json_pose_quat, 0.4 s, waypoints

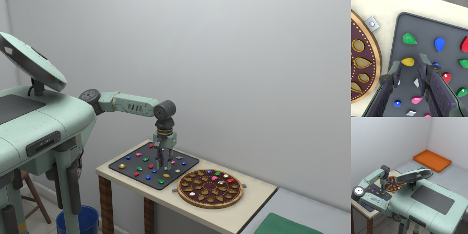R 558 -232 70, 0 -1 -100, -11 99 -1, 27. Base. Camera -656 -950 913, 80 44 -41, 49 -87 2
{"arm": {"position": [0.558, -0.232, 0.070], "rotation": [0.001, 0.057, -0.998, 0.003], "gripper": 0.027}, "base": [0.000, 0.000, 0.000]}

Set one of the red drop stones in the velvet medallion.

{"arm": {"position": [0.595, -0.140, 0.056], "rotation": [0.001, 0.088, -0.996, -0.001]}}
